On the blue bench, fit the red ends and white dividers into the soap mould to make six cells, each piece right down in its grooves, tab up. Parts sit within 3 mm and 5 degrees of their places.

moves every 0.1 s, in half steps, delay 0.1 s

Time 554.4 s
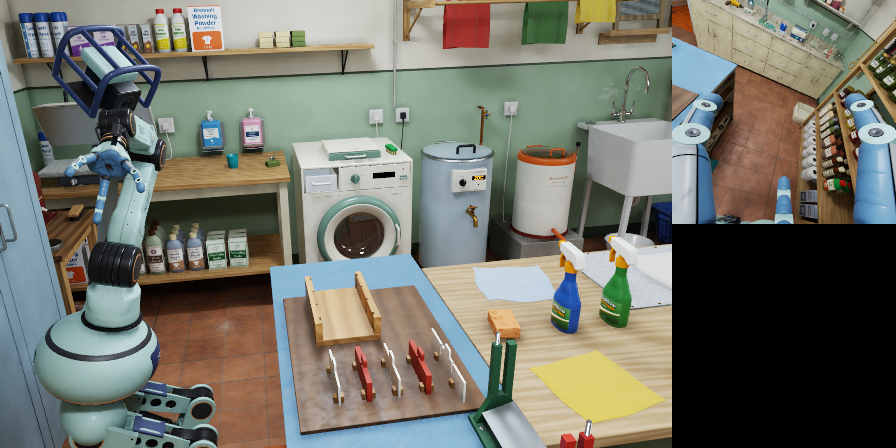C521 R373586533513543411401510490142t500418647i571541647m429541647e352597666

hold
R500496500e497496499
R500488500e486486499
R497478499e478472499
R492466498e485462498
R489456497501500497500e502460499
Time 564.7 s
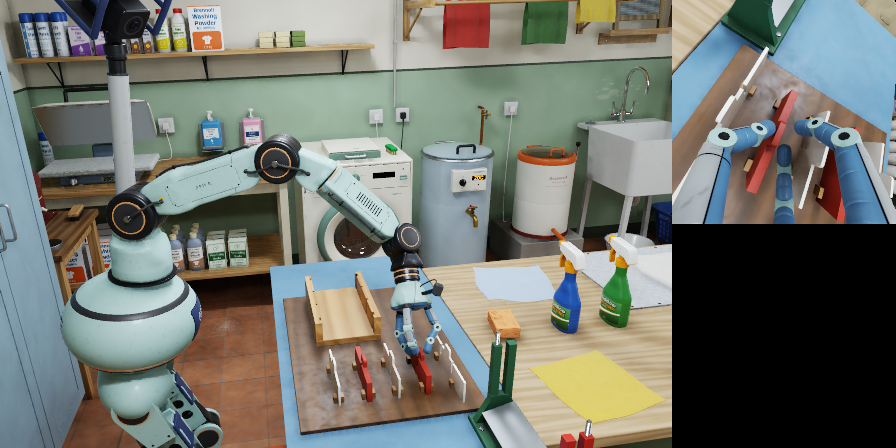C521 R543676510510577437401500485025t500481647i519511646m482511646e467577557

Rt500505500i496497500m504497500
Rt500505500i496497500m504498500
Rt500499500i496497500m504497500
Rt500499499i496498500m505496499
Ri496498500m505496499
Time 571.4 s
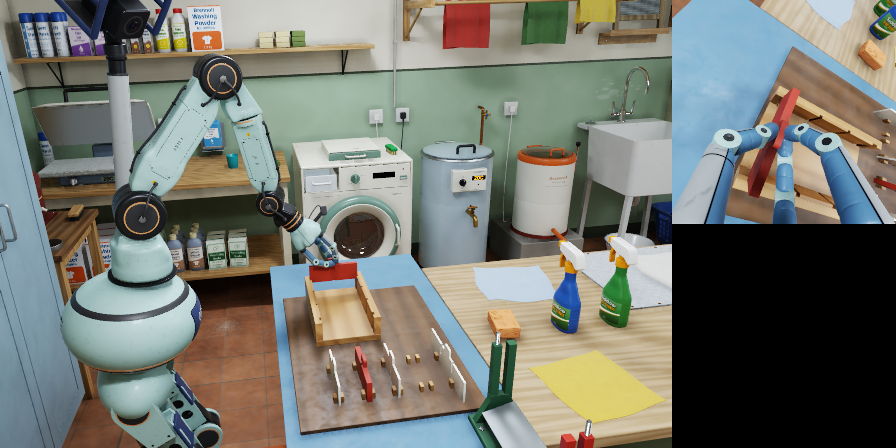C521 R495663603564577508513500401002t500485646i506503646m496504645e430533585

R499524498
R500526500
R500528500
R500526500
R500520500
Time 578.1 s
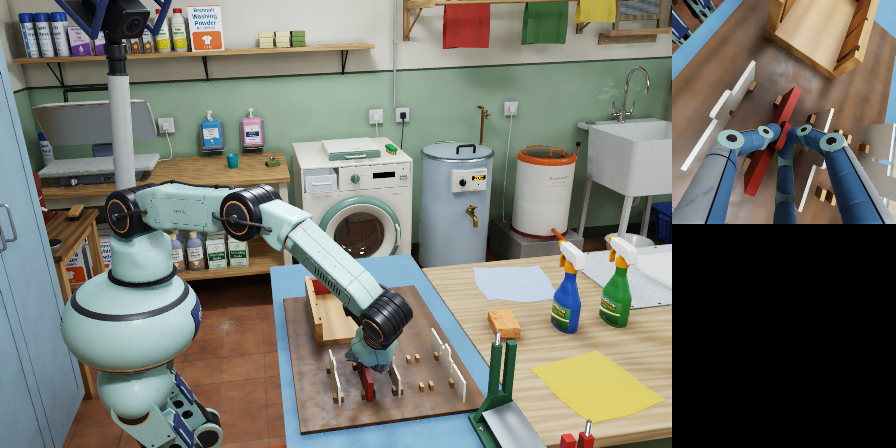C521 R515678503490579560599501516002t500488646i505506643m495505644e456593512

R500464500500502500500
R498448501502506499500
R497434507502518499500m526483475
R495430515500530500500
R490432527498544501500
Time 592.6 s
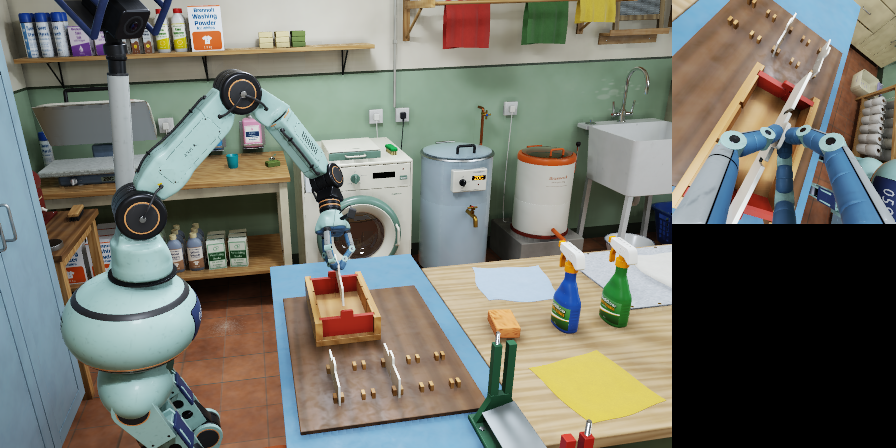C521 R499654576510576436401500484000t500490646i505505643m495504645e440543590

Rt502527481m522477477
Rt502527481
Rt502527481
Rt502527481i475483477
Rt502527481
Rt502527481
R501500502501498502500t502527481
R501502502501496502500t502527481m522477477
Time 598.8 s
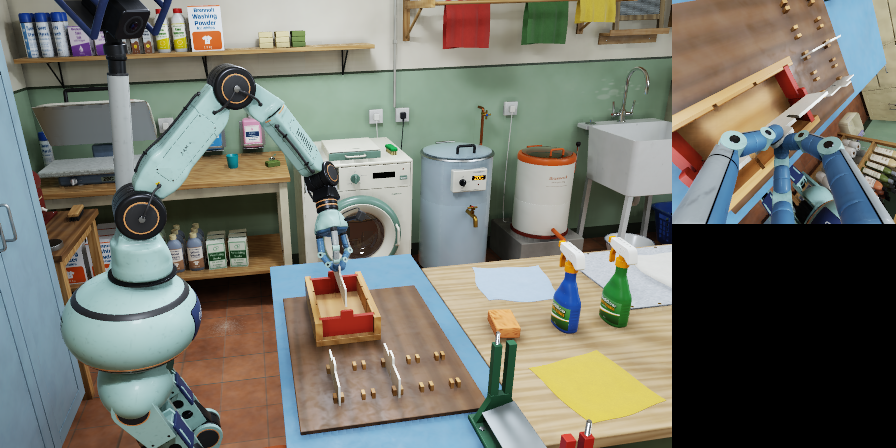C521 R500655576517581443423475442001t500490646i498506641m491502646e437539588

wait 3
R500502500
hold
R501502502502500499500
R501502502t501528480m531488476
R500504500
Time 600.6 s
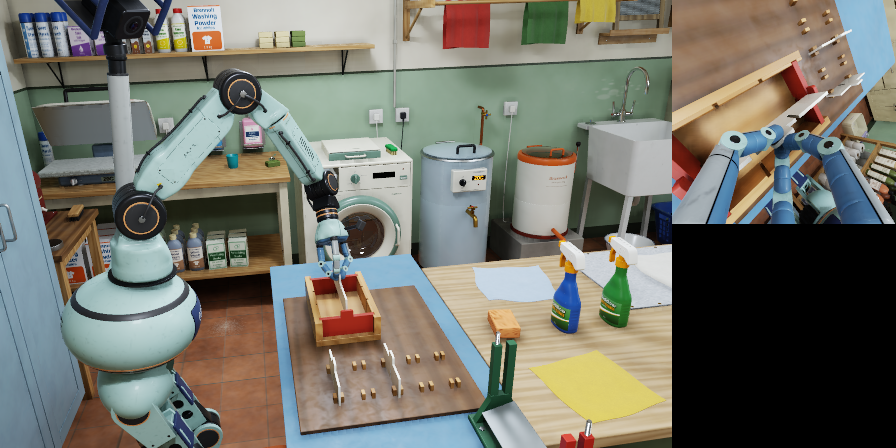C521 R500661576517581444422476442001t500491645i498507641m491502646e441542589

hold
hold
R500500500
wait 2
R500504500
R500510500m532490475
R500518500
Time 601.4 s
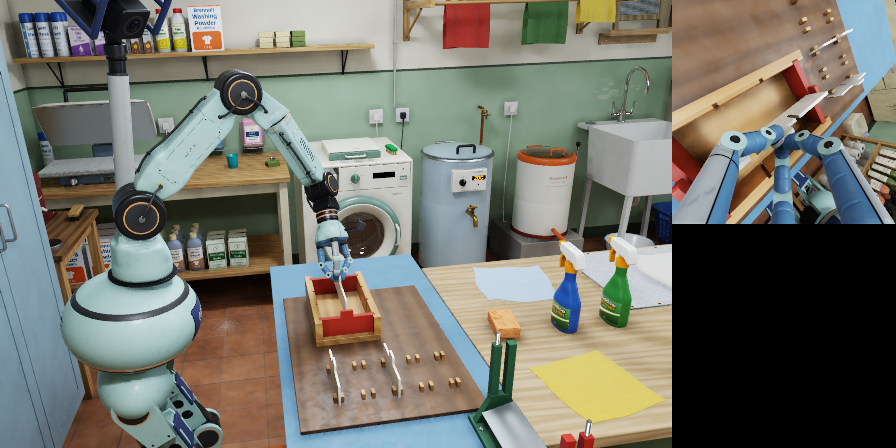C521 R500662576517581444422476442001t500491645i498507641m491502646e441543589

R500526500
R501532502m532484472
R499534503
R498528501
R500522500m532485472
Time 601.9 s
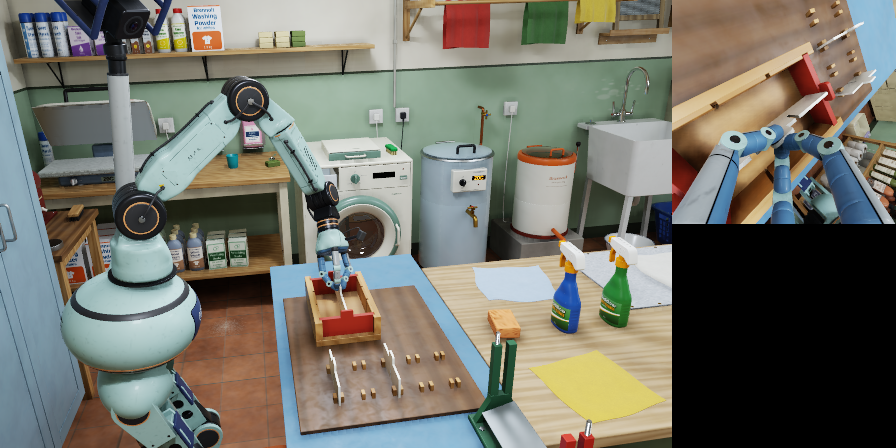C521 R500670577517581444422476442001t500491645i498507641m491502646e445547591

R500514500
R500506500
hold
hold
hold
Rt500514492i490490491m518491488
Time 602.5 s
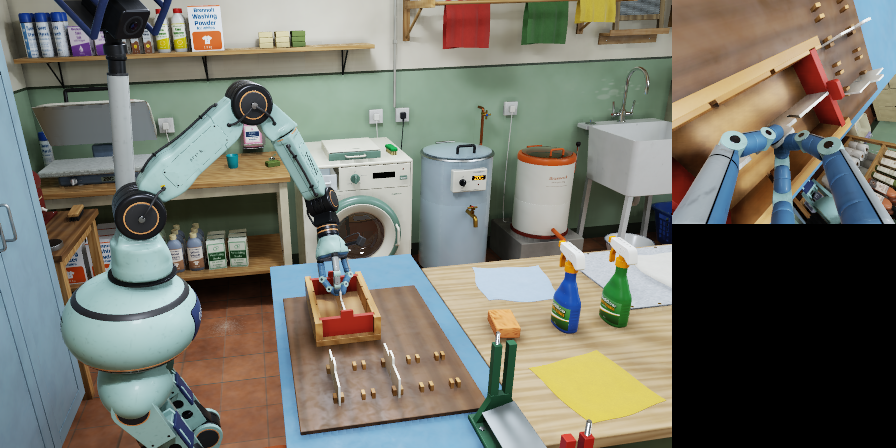C521 R500673577517581444422476442001t500491645i498507641m491502646e446549592

R500498500t500499500i499500500m501500500
Rt500498500i502501500m498501500
R500496500t500497499i504502500m497502499
R502488499t500491499i512504502m492506499
R503480493500502500500t500486500i516506504m491508500
R509472476501506497500t500489501i516503504m492507501
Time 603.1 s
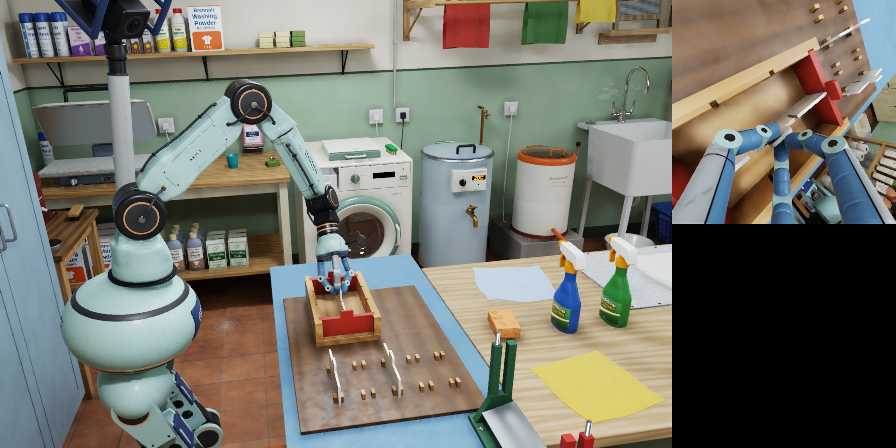C521 R500672577517581444422476442010t500485645i503510641m486504645e446549591

R519466454501510495500t500496501i512501503m495505501
R530468426502516492500
R538476405501520490500i504500501
R544486391501520490500m500501500
R547494388502522487500
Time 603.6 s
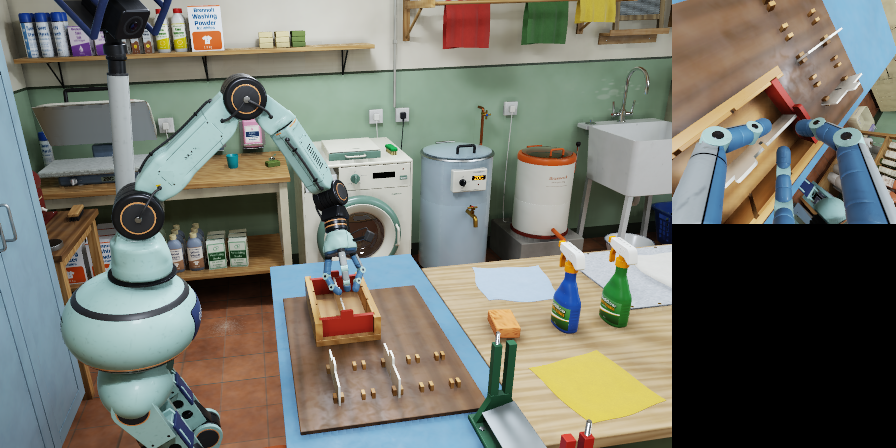C521 R506664561515581443415482451033t500475647i520512646m478512647e445545581

R546500386499522487500
R546502386499522487500
R547504385499522487500
R547508388497520488500
R541518401497518488500
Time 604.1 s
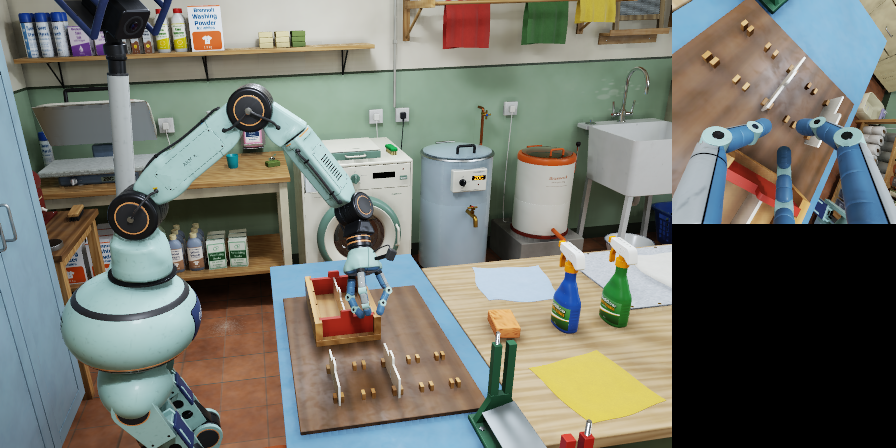C521 R519663529512580441405493471033t500475647i521512646m478513647e452550565

R534526417498518489500
R524528443498512492500
R514524468497506495500
R506516487
hold
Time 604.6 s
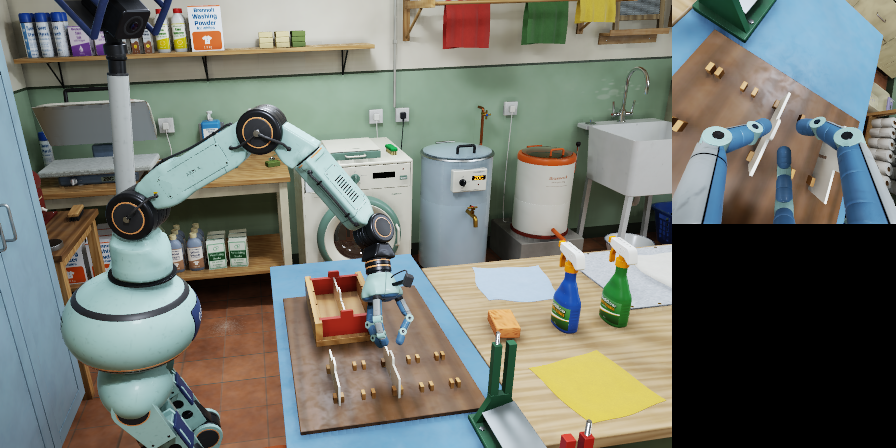C521 R527669509509578439401499484033t500475647i521512646m478513647e459560556

R501502502
hold
hold
R500500500
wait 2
R500504500t500505500i497498501m504497500
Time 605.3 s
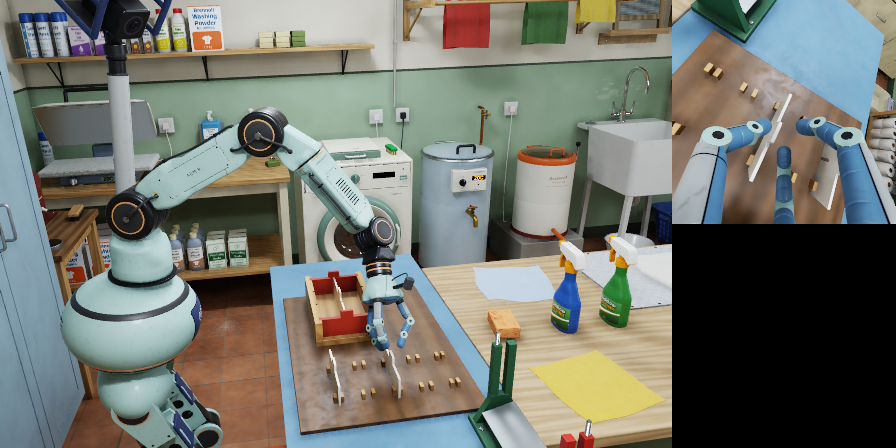C521 R527670508510578438401500484033t500475647i521512646m478513647e460561556

R500510500
R501518502t500505500i496497500m504497500
R501524502t500505500i495497500m505498500
R501524502t500505500i495497500m505498500
R500520500t500505500i495497500m505498500
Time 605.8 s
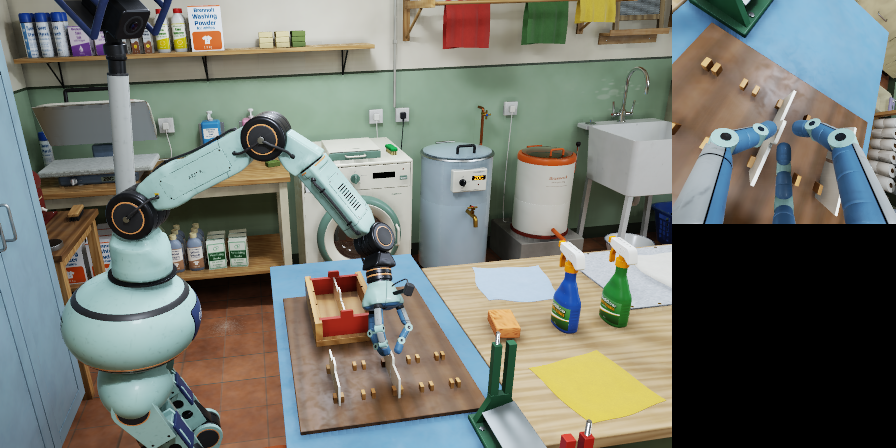C521 R527675509510578438401500484020t500483647i516509647m484509647e461563556

R498514501t500505500i495497500m505497500
R498508501t500505500i495497500m505497500
R500504500t500505500i495497500m505497500
Rt500500499i499499500m505497500
Rt500505497i494496496m505496496
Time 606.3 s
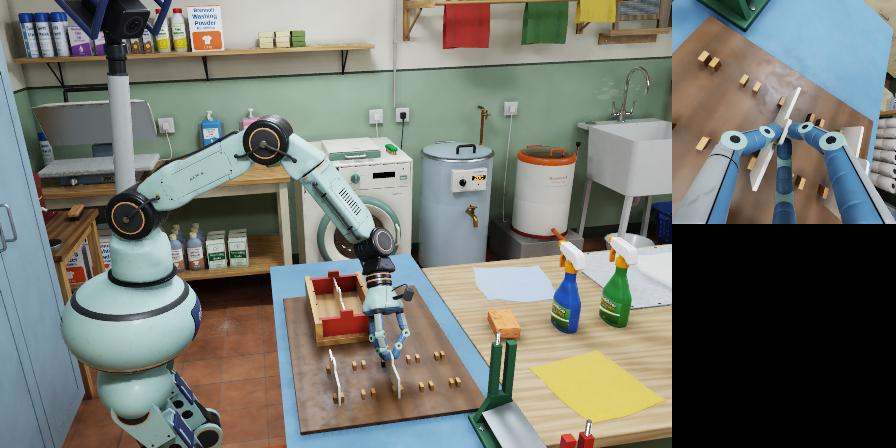C521 R527677509510578438401500484007t500488647i510507648m491506647e462565555

Rt500512493i486491490m512492491
Rt500519490i480487485m518488486
Rt500519489i482487486m518488486
Ri483487487m517487487
hold
Ri484486487
hold
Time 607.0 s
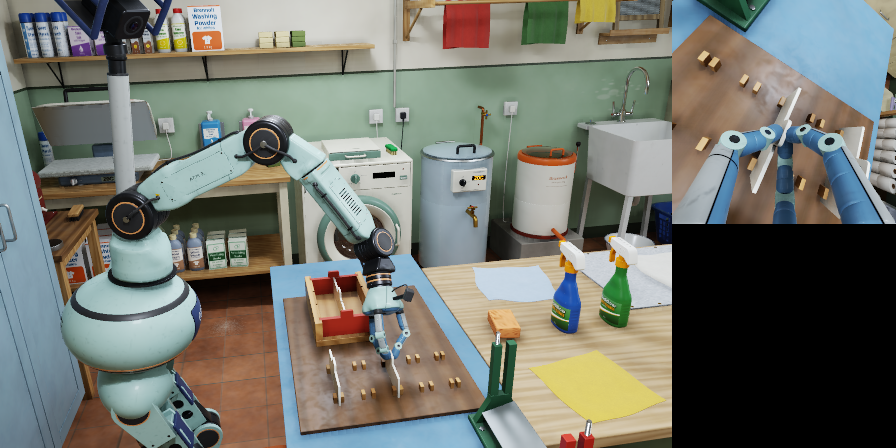C521 R527677509510578438401500484001t500490646i506505645m494505645e462565555

R500498500
R500490500
R500480500t500517490i485486488m516486487
R498464501
R498446504500496500500
R493428516500484500500
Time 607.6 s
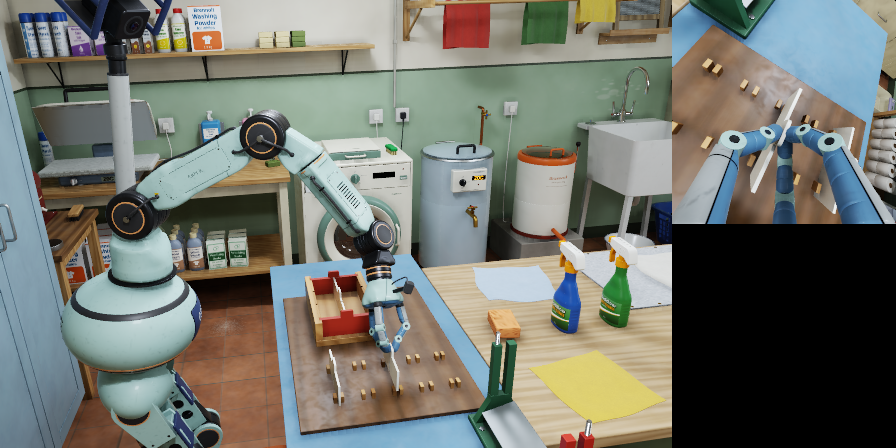C521 R527671509510578438401500483001t500490646i506505645m494505645e460562556

R485420530500470500500t500518490i486485488m515485487
R475424552501458502500
R467436574501446502500
R460458592500440500500
R454480602503440501500
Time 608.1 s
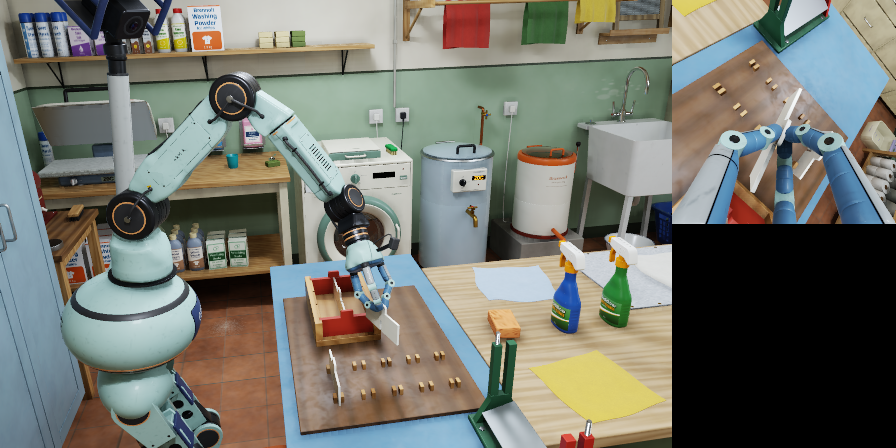C521 R522652523533578446415500448001t500489646i506504645m494504645e445541561

R453494608503440501500
R455500604501442502500
R456502601501444502500t500519489i487485489m514485488
R458502598503446501500
R461502594503448501500
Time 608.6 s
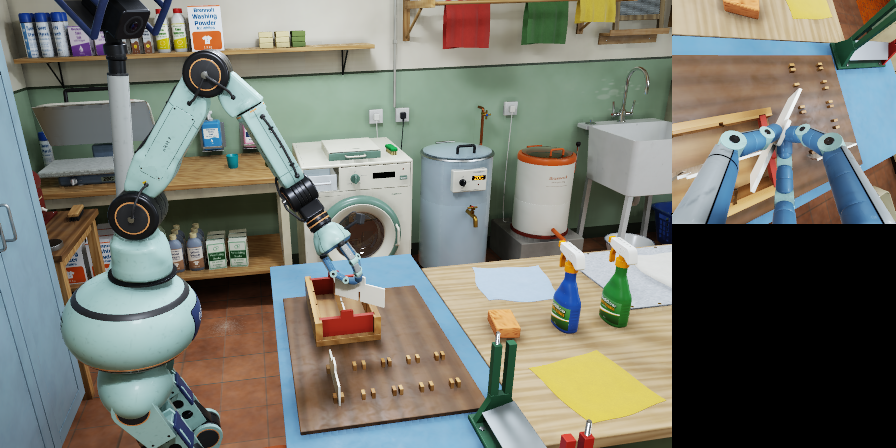C521 R510650552556578471455499411001t500489646i506504645m494504645e429529567

R462504591503448501500
R464508587503450501500
R466512583501452502500
R473520572501458502500
R480524556503466501500t500519488i488485489m513485488
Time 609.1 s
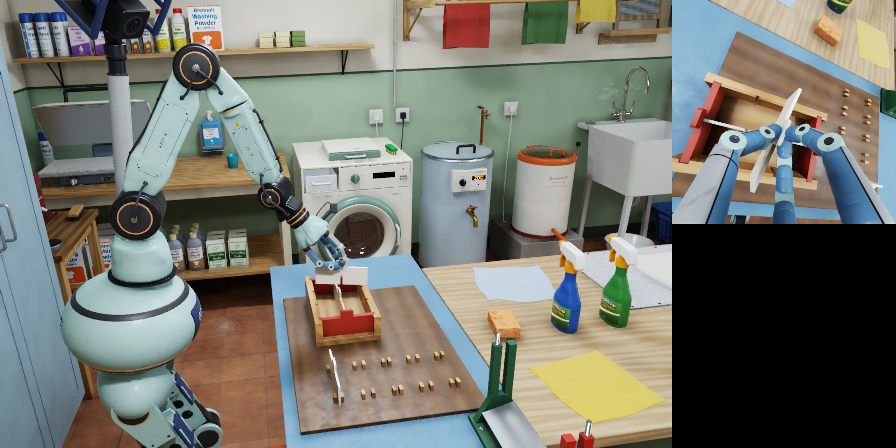C521 R499652577562578499501499400001t500489646i506504645m494504645e423525571

R488524535503476501500
R496520516502488499500
R500514507502496499500
R501508502t500520488i489485490m512485489
R502504499
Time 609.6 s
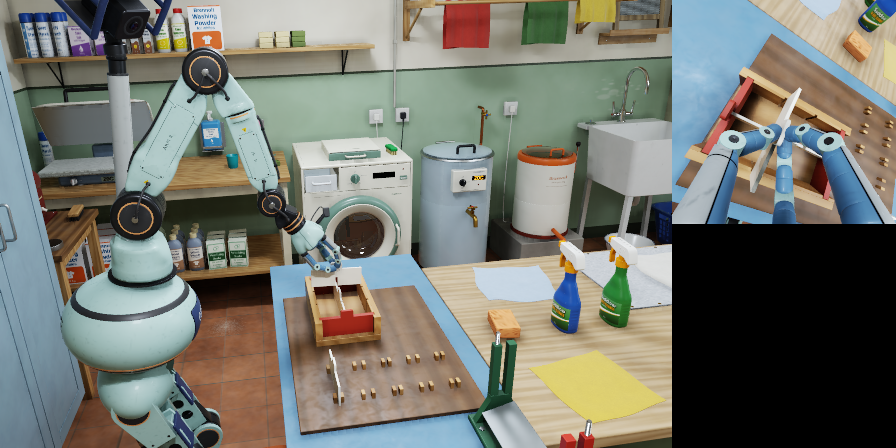C521 R497658584561578509515500401001t500489646i506504645m494504645e427528573

hold
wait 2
Ri490485491m511484489
hold
hold
R500502500502498499500
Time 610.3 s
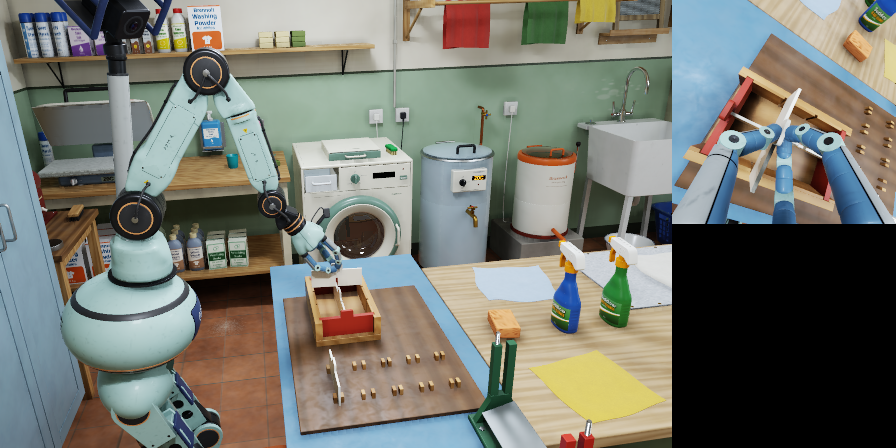C521 R497658584561578509515500401001t500489646i506504645m494504645e427528572

hold
R500504500502498499500
R503506501503496498500i491484491
R502508499
R502508499
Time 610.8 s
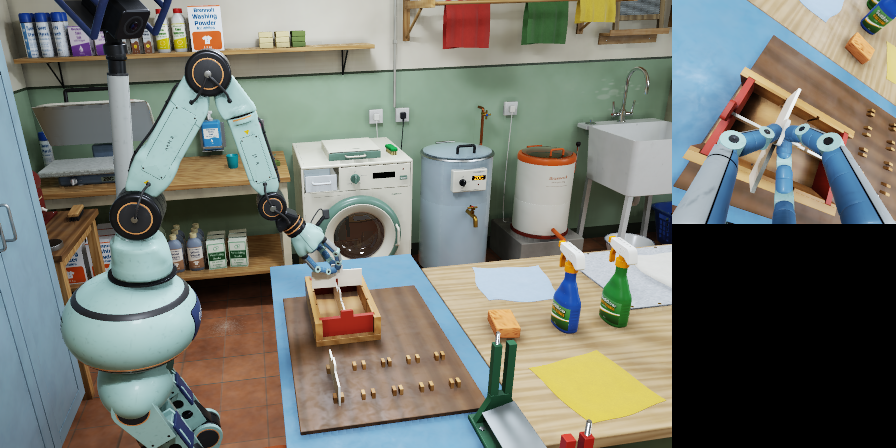C521 R497659584562577512517502402001t500489646i506504645m494504645e429529572

R500510500t500521487i492485491m510484490
R500510500
R500508500
R500506500
R500504500
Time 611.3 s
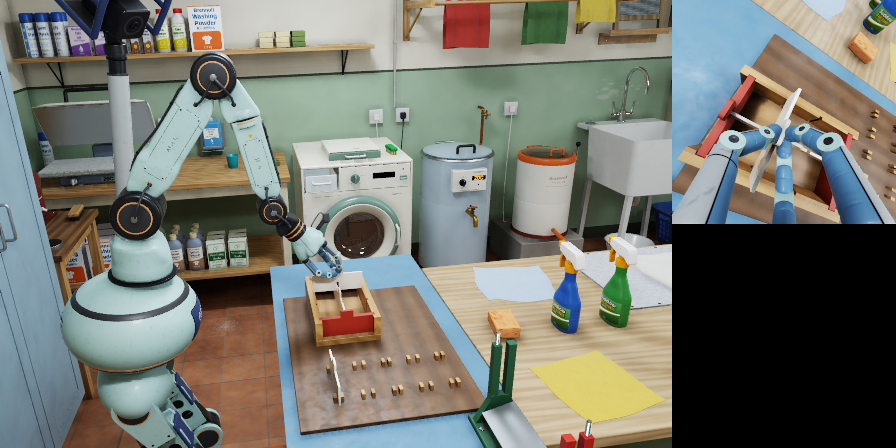C521 R497662584562577513518502402001t500489646i506504645m494504645e431531572

R500504500
hold
hold
hold
R500502500
R500506500
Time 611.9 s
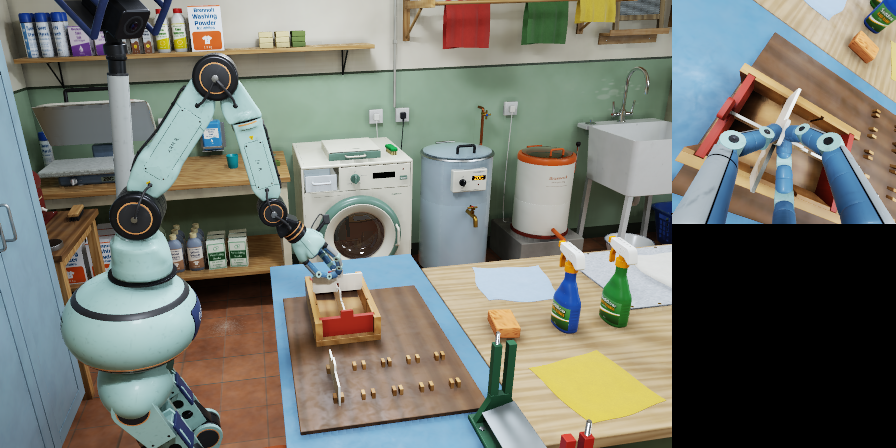C521 R497662584562577513518502402001t500489646i506504645m494504645e432531572

R500510500
R500514500
R500516500
R497516499
R497516499
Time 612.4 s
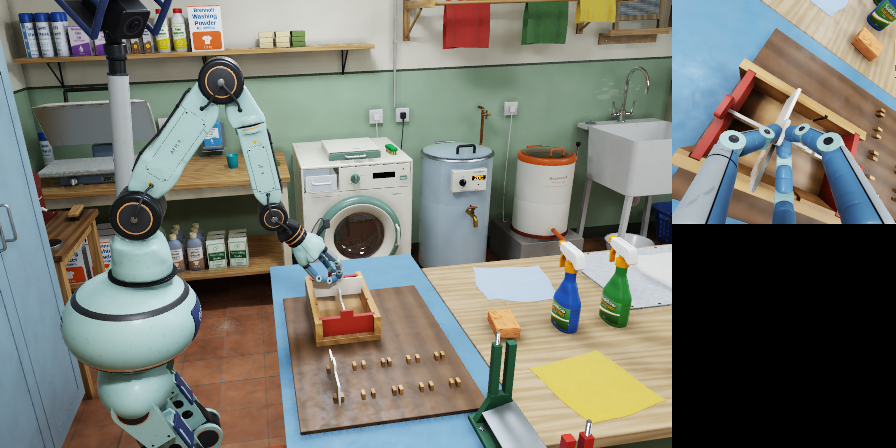C521 R497666584562577513518502402001t500489646i506504645m494504645e435534573

R500518500
R500522500
R500524500
R500520500
R500516500
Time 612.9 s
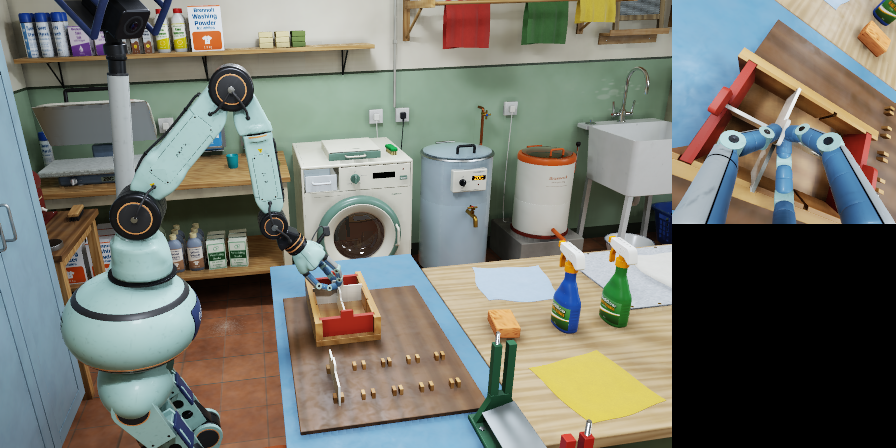C521 R497672584562577513518502402001t500489646i506504645m494504645e440538573

R500510500
hold
hold
R500504500
hold
Rt500522486m509484490
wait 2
R500502500t500512494i495494497m506493496
R500500500t500500501i499500500m501500500
R498498501t500498500i502501500m498501500
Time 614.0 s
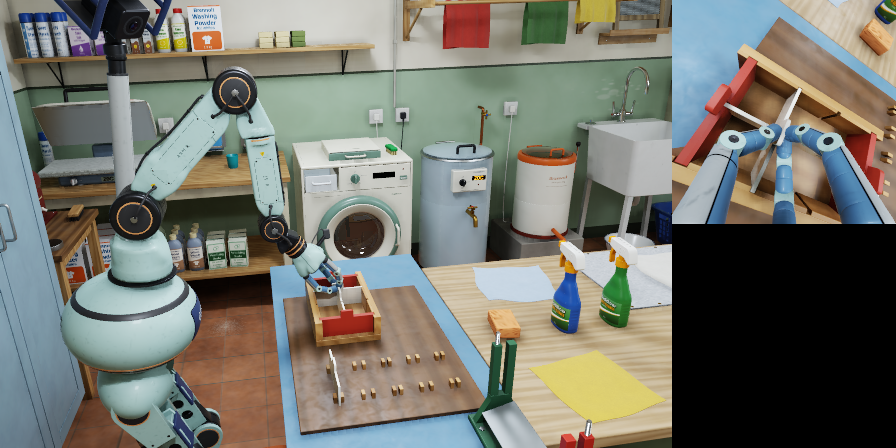C521 R497673584562577513518502402001t500489646i506504645m494504645e442540574

R497496499t500496499i504501499m496501499
R499490498t500490499i511505500m489505500
R500482493500504500500t500485499i515507500m484508500
R498472478500516500500t500491500i511506501m489506501
R499464459498528501500t500497501
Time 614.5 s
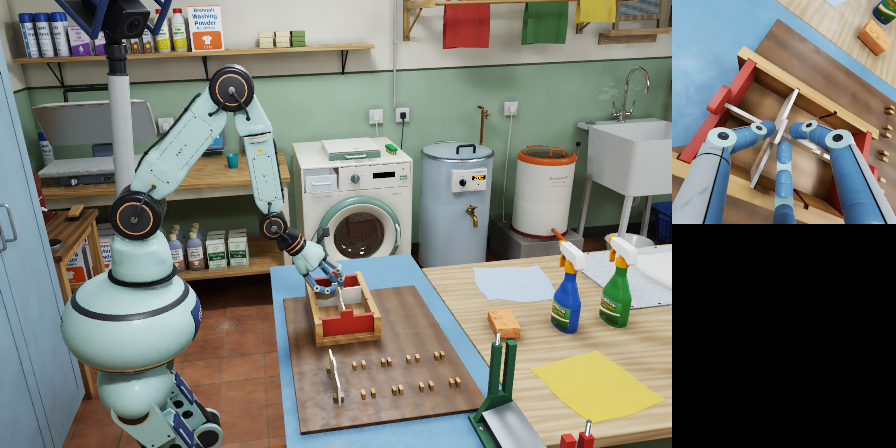C521 R497671583562577512517502401023t500478646i516509646m484509645e440538573

R499466433498544501500t500501501
R499474409498556501500
R499484393498562501500
R499492386499566503500
R498498384498568504500
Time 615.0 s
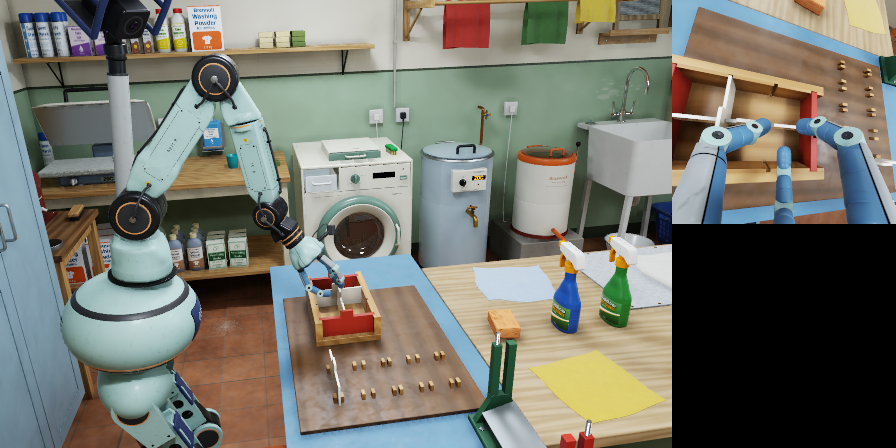C521 R497663562561578485474502403034t500475647i521512646m479512646e433531570

R499500386497566502500
R499502386497566502500
R499502386499566503500
R499506386499566503500
R499510391497564502500
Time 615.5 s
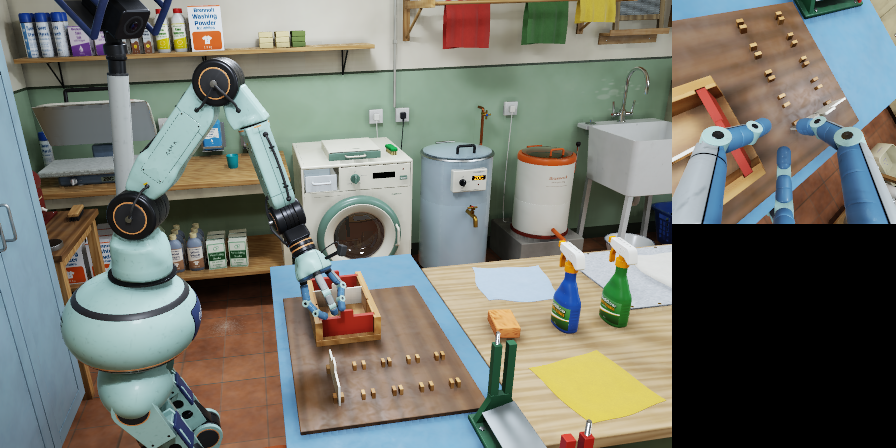C521 R496663530539579454423501437034t500475647i521512646m479512646e436534562

R499518402498558501500
R501526420499548503500
R501528443499534503500
R500524469498522501500
R499514487
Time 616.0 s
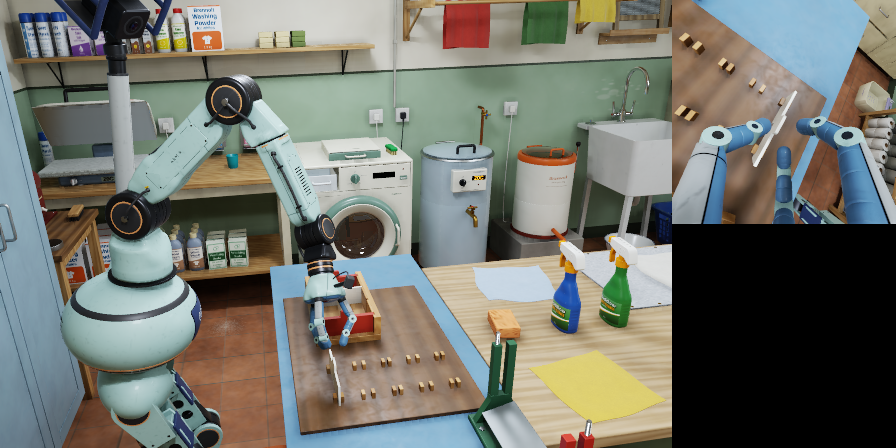C521 R495668505512580442402500480034t500475647i521512646m479512646e446543553

R500506496
hold
hold
hold
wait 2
R501506502t500505500i497498501m503498501
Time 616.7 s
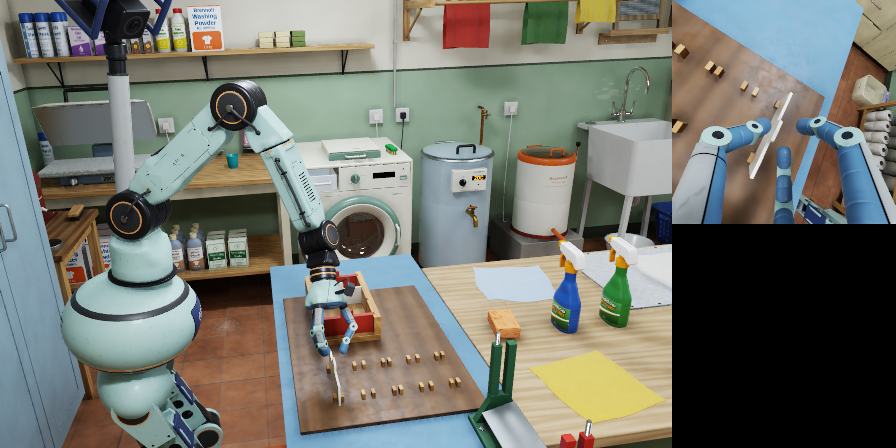C521 R495670504509580440401500484034t500475647i521512646m479512646e448545552

R501512502
R501518502t500505500i496498500m504498500
R501522502t500505500i495497500m505497500
R501522502t500505500i495497500m505497500
R501520502t500505500i495497500m505497500
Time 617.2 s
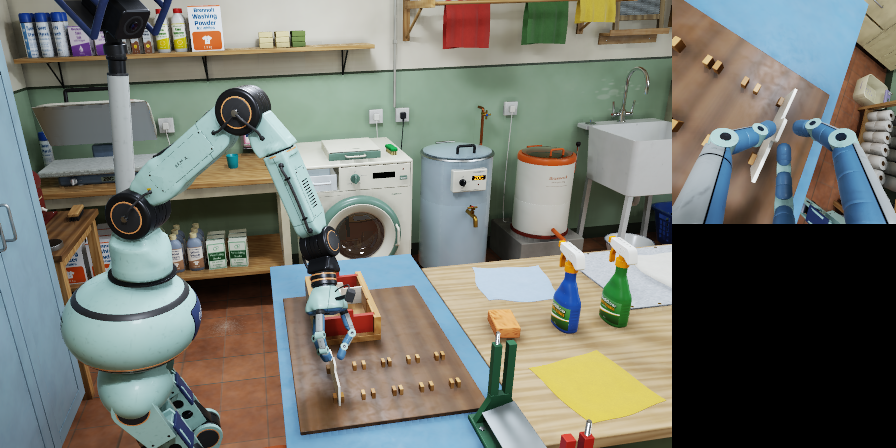C521 R495675504509580440401499484021t500482647i517510647m483509647e450548552

R501514502t500505500i495497500m505497500
R500510500t500505500i495497500m505497500
Rt500505500i495497500m505497500
Rt500500499i494497499m505497499
Rt500500499i494496499m501500499
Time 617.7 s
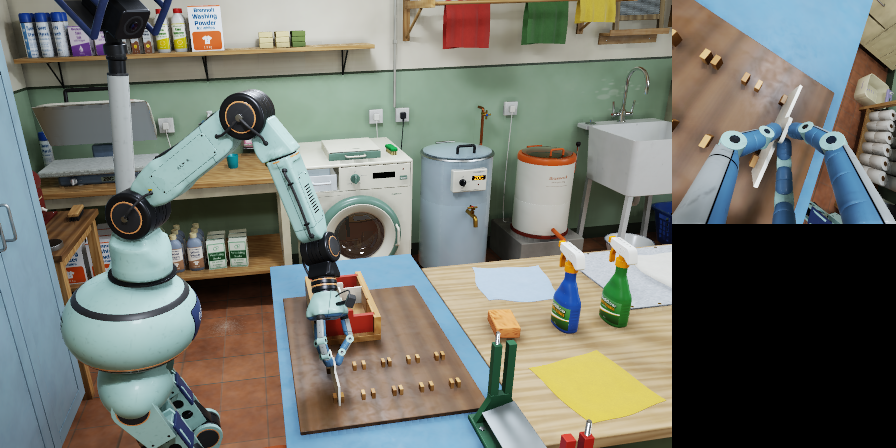C521 R495677504509580440401500484008t500488647i510507648m490506648e452550552

Rt500503499i497498499m502498499
Rt500511496i492494495m509494495
Rt500517492i483489487m518489488
Rt500520489i478486482m522486483
Ri479486483m520487484
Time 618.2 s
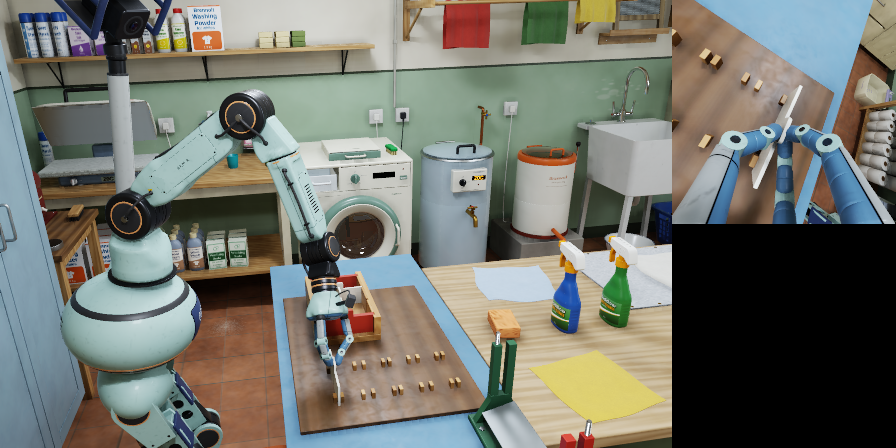C521 R495677504509580440401500484001t500490647i505505646m494505645e452550552

Rt500519489m520487485
Ri480486484
R498498501
R498492501
R500482500
R500466500
R499450503500498500500
R500434507500486500500
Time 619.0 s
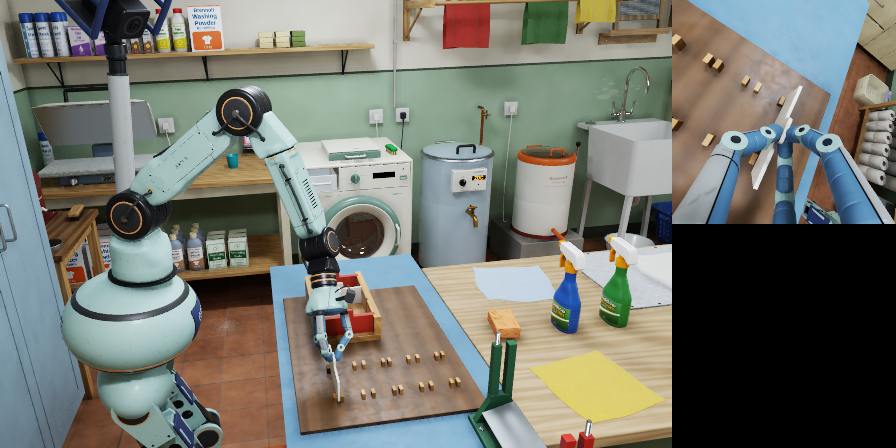C521 R495673504510580440401500484001t500490647i505505646m494505645e449547552

R499428517500474500500
R499432533500462500500
R502438550500450500500
R503452566501442502500
R502470576501442502500
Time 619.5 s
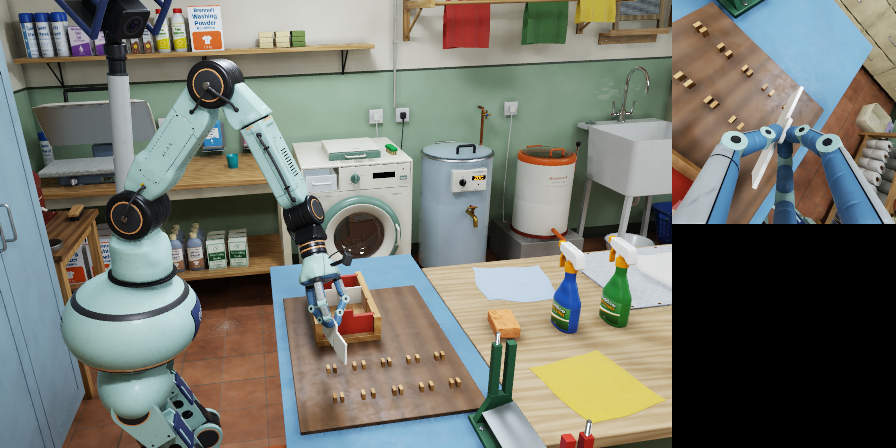C521 R496655512527579446410500456001t500490647i505505646m494505645e434532557

R505484581502444499500i481485484
R505494581502444499500
R505498579503448501500
R505500574503452501500
R505502570503454501500
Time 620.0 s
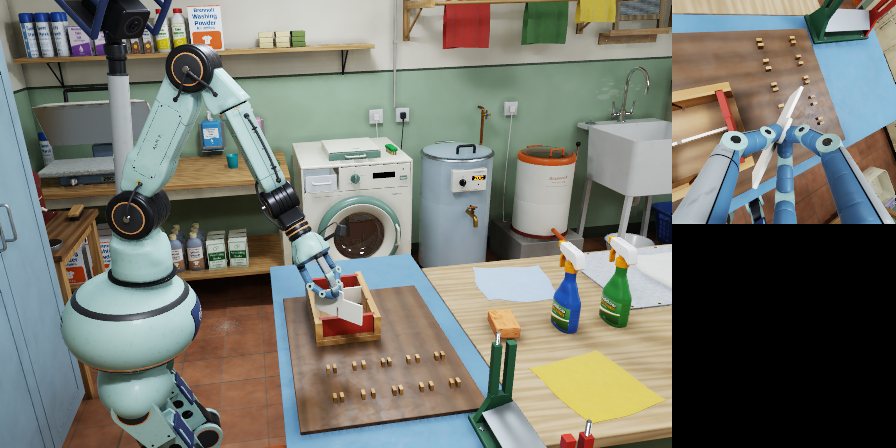C521 R497650534550580466445499416001t500490647i505505646m494505645e423525561

R504502565503456501500
R506502564502456499500t500520488i482486485m519487486
R505504562502456499500t500519489i480487484m520487485
R507510561503456501500
R507516559503460501500
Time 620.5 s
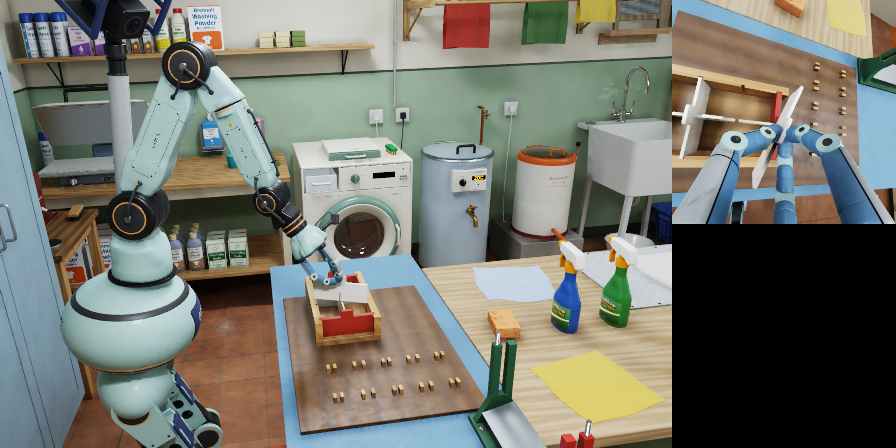C521 R498651553560580490485499401001t500490647i505505646m494505645e421524563

R507522550502464499500
R505524539502470499500
R503522524503482501500
R500516512503492501500
R499512503
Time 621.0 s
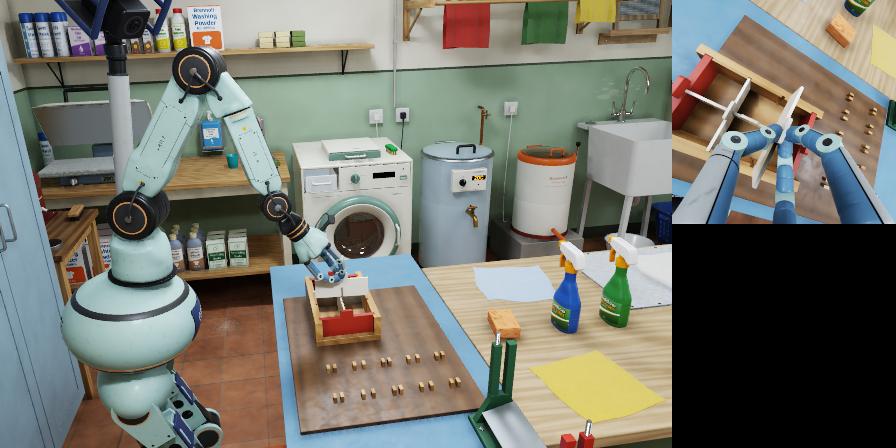C521 R499656565559580508514500401001t500490647i505505646m494505645e426527563

R500508500
hold
R500502500
R500502500
hold
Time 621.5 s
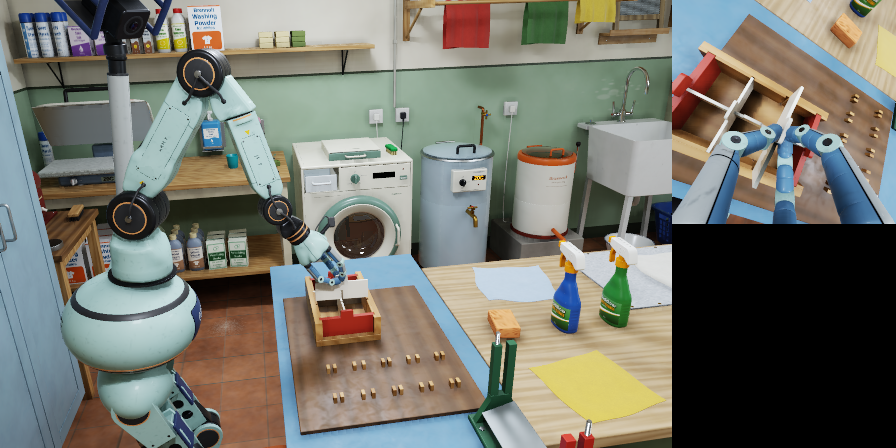C521 R499658566559580510516500401001t500490647i505505646m494505645e428528563

hold
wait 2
R500500500500498500500
R500500500502498499500
R500502500503498498500
R500506500504496500500
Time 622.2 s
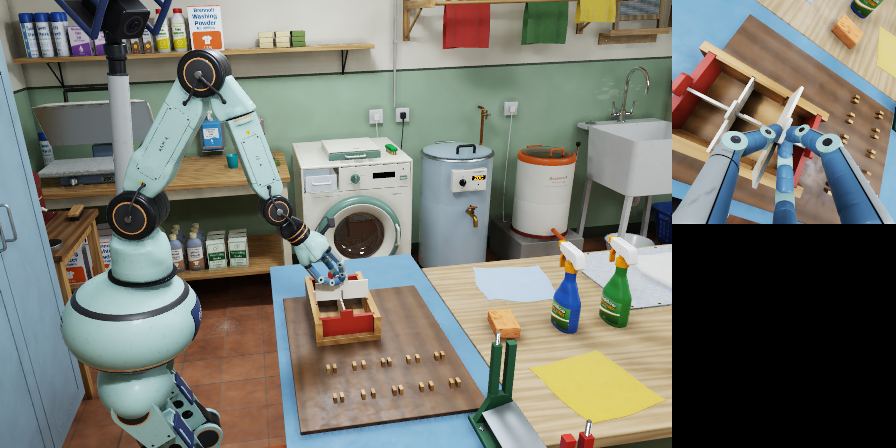C521 R500658566559580510516501401001t500490647i505505646m494505645e429528563

R500508500
R500508500502498499500
R500508500
R500510500
R500508500
